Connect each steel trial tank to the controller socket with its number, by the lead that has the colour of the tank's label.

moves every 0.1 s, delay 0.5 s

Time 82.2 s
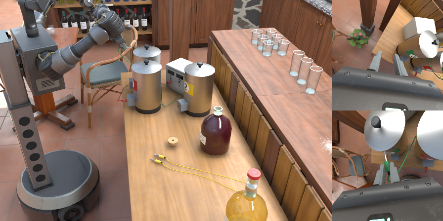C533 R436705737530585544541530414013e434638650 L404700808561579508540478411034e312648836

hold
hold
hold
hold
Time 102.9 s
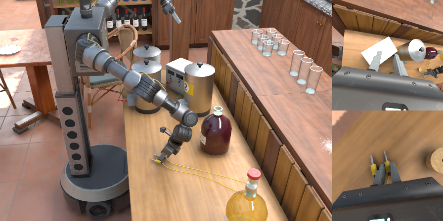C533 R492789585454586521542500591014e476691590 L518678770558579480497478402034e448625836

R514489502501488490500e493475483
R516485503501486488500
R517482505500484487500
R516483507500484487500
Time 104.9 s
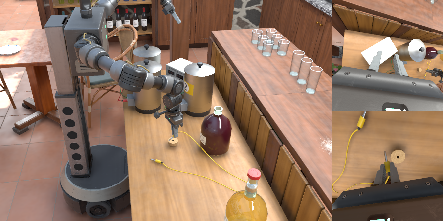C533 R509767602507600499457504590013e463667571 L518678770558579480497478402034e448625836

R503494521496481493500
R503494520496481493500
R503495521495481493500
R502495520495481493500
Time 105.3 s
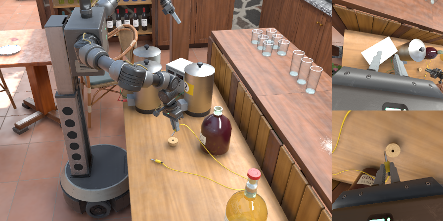C533 R511763611522598499435516574013e462666571 L518678770558579480497478402034e448626836

R502496521495481493500
R501496521495481494500
R500497521494481494500
R500497520494481494500e508499507
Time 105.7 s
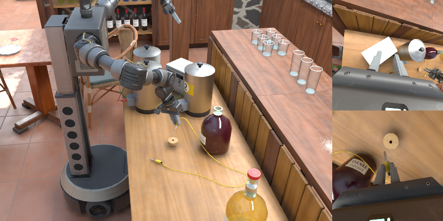C533 R513761618531595500421526556013e464665572 L518678770558579480497478402034e448625836

R499498520495480495500e506498506
R499498519495480495500
R497499519494481496500
R497498519494481495500
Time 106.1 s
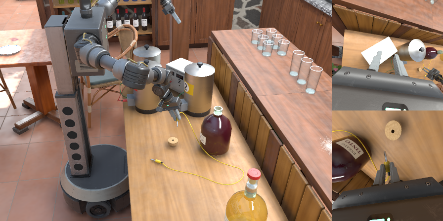C533 R513759628540592503412538529013e466666574 L518678770558579480497478402034e448625836

R496500519494480496500
R496500518494480496500
R496500519494480496500
R496501519494481496500
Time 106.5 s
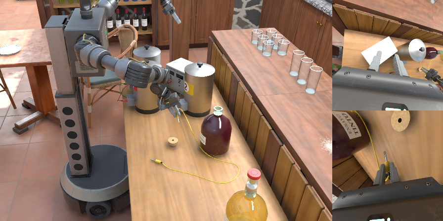C533 R513758635545589507411546501013e469666577 L518678770558579480497478402034e447626836

R495502518494481496500
R495503517494481496500
R494503517494480496500e504503504
R495504517494480496500
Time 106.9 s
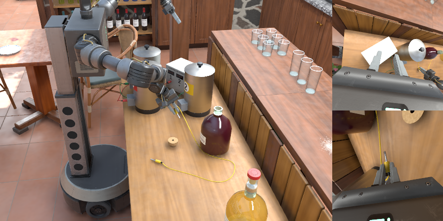C533 R512758643548587512417549473013e471667579 L518678770558579480497478402034e447626836

R495505517494480496500
R494506517494481496500
R494505517494481496500
R494507517494481496500
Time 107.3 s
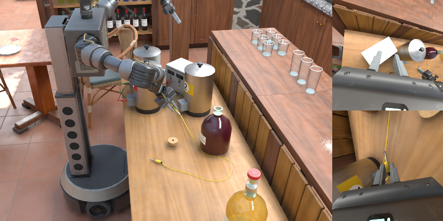C533 R510759650549586518431550448013e473669581 L518678770558579480497478402034e447626836

R495507517494480495500
R495508517494480495500
R496509516495481495500e504506507
R495510516495481496500e504507508
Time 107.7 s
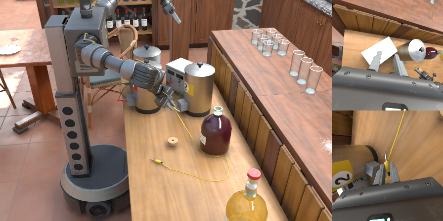C533 R507761657548585524450548428013e474671583 L518678770558579480497478402034e447626836

R496510516494481495500
R495511516494480495500
R495512516494480495500
R496512516495480495500
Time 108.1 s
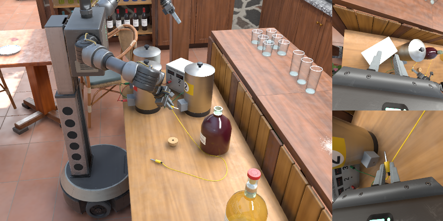C533 R505764664546584529475544413013e476675586 L518678770558579480497478402034e447626836

R496513516495481495500
R497513515495481495500
R497511512496484496500
R498509509497488497500
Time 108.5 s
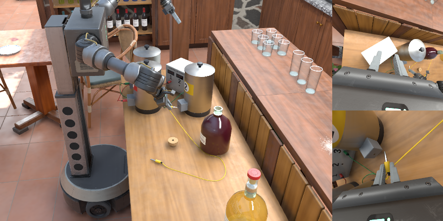C533 R504768669543584534499538407013e478678589 L518678770558579480497478402034e448625836

R499505505498493498500
hold
hold
hold
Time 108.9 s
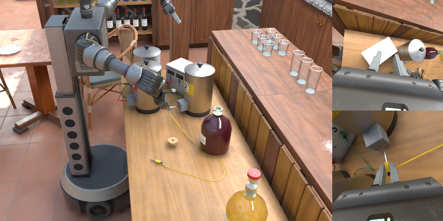C533 R502773676539583539526530408013e480683592 L518678770558579480497478402034e448625836

hold
R503499501
R507500503e504496504
R509500504500500499500e505496507
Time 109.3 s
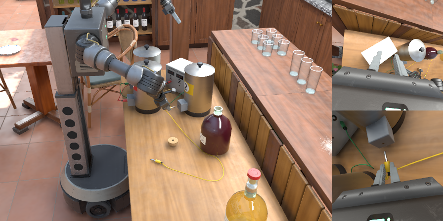C533 R502775678537584540538526411013e480685594 L518678770558579480497478402034e448625836

R509500504e504498506
R508500503
R508500503
R507500503
R507499503
R505499502
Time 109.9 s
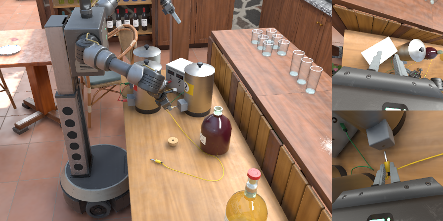C533 R504776679537584540538526411013e481684595 L518678770558579480497478402034e448625836

hold
hold
hold
R505499502
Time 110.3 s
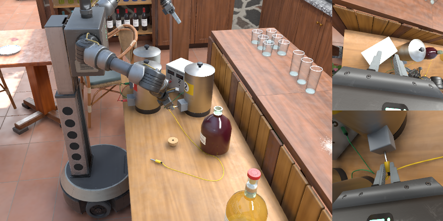C533 R507776680538583540538526411013e482684597 L518678770558579480497478402034e448625836

R510499504
R513499505
R514499505
R515499506
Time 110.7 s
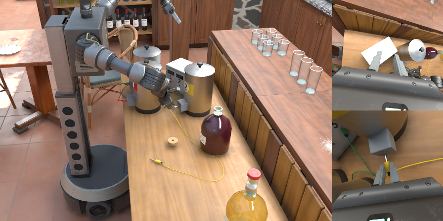C533 R508776681537584540538526411013e483683598 L518678770558579480497478402034e447625836

R518499507
R517499507
hold
R504499501
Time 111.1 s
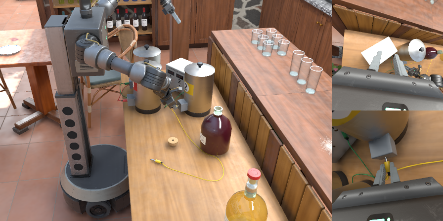C533 R511776682537584540538526411013e484683599 L518678770558579480497478402034e448625836

R498499499
R496499498
hold
hold
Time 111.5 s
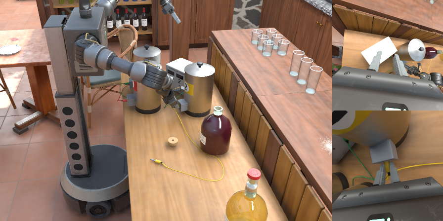C533 R514776683536584540538526411013e485683602 L518677769558579480497478402034e448625836

hold
L499499499
R496499498500500500521
hold
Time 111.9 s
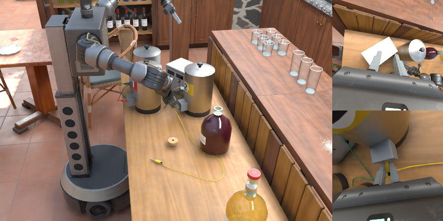C533 R514776683538583540538526411013e484683601 L519678770558579480497478402034e447625836

R494497497 L498499500
R494493496
R493489494
R491485492e497486490
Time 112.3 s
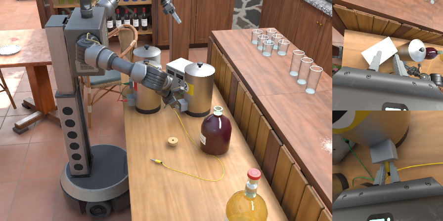C533 R514776683538583540538526411013e484684601 L519678770558579480497478402034e448625836

R491486490500502501500
R494490488501506501500
R498495486502511502500
R500496483503516503500
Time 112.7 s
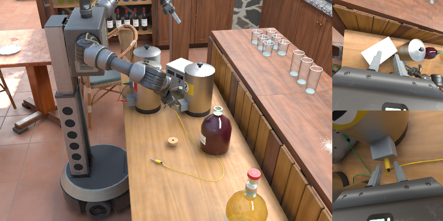C533 R512774682538583540538526411034e484683599 L518678770558579480497478402034e448625836

R500495480503519504500
R499495479504520504500
R499495478504519504500
R499496477504520504500
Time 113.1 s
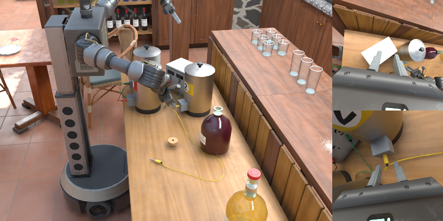C533 R509769677539583539533527409034e482679595 L518678770558579480497478402034e447626836

R499496478504520504500e496492493
R499497478504519504500
R500497479505519504500
R499497478505519504500
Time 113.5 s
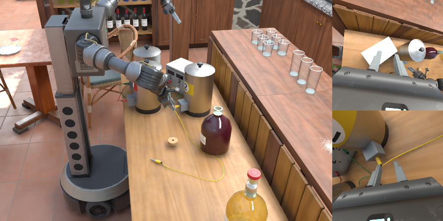C533 R509768671544584533511532406034e480678591 L518678770558579480497478402034e447626836

R499497478505520504500
R499497477505520503500
R499497478505520503500
R499498478505519503500
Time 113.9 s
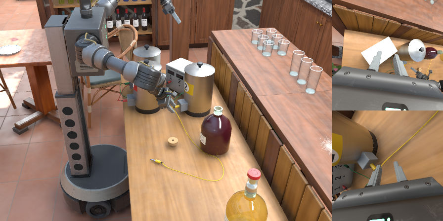C533 R509766661547585525480538410034e477675587 L518678770558579480497478402034e448625836

R499498478505519503500e495493492
R498498478505519503500
R498498479506519503500
R498499479506519503500
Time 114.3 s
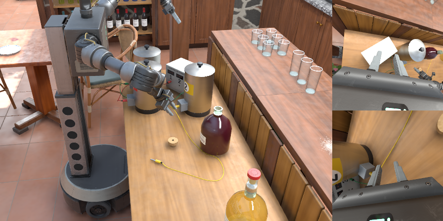C533 R508765652549585518455543422034e474674583 L518678770558579480497478402034e448625836

R498499478506520503500
R498499478505520503500
R498500479505519503500
R497500479506519503500
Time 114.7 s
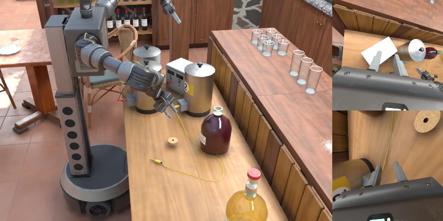C533 R508764644549586512437545437034e471672580 L518678770558579480497478402034e448625836

R497500479506519503500e491496492
R497501479506519502500e492495493
R497501479505520502500e494497494
R496502480505520503500e494499494
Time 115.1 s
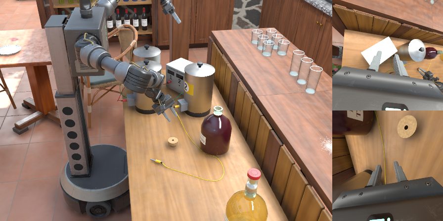C533 R507764636548587506421547461034e468671576 L518678770558579480497478402034e448625836

R496501480505520503500e493499493
R495503479506519503500e490498492
R496502480506519503500
R495503480505519503500
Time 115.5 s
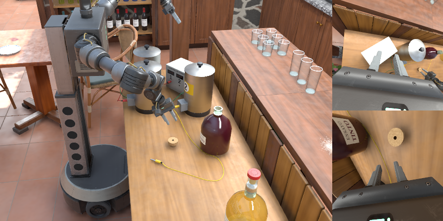C533 R506764627546589501412546487034e464670573 L518678770558579480497478402034e447626836

R496501481505519503500
R495503480505519504500
R495504480505520504500
R495504481504520504500
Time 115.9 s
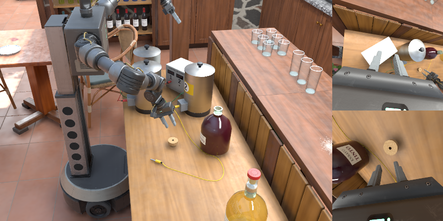C533 R504765618541591495411541519034e461669570 L518678770558579480497478402034e448625836

R495505481504519504500
R495505482504519505500
R494505482504519505500
R494504483504519505500e497498497
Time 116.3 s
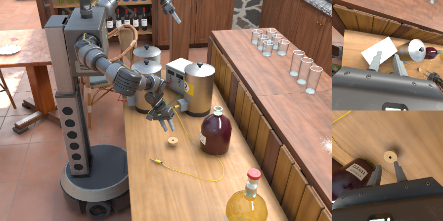C533 R503766610535593492418535545034e457669567 L518678770558579480497478402034e447626836

R493504482504519505500e495499496
R494504483504519505500e497498497
R493505484504519506500
R494504485504519506500
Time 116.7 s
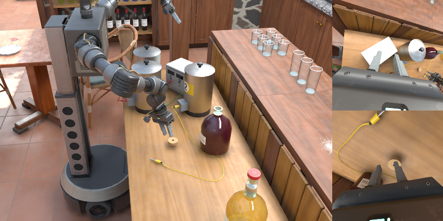C533 R501768602526596489431527567034e455669565 L518678770558579480497478402034e447626836

R493505485504519506500
R493505485504519507500
R493504486504519507500
R493504487504519508500
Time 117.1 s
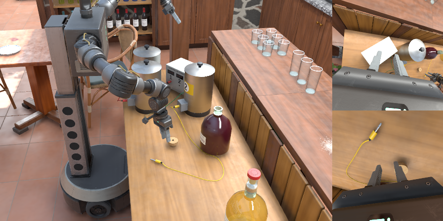C533 R498769596518598489447519583034e453669564 L518678770558579480497478402034e448626836

R493504487504518508500
R493504487504518509500
R492503487503518509500
R492502488503518509500
